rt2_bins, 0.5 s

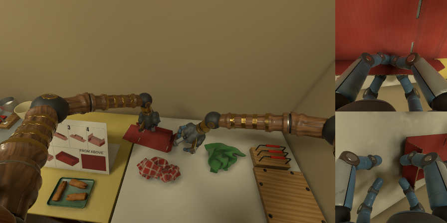R 639 -44 61, 11 45 -89, 84 44 33, 62, tips 0 -41 179, 40 0 179, 0 40 179, -41 0 179. L 763 166 19, 10 -3 -99, -50 86 -8, 0, tips 0 4 175, 9 -4 176, -5 -14 172, -15 -4 171. Base. Camera 117 5 864, 69 5 -72, 8 -100 0

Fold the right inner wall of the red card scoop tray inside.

0 138 170 126 145 125 128 174 128 128 128 128 128 128 128 128 128 128 128 128 128 128 128 128 128 128 255 128 128 128 128 128 128 128 128 128 128 128 128 128 128 128
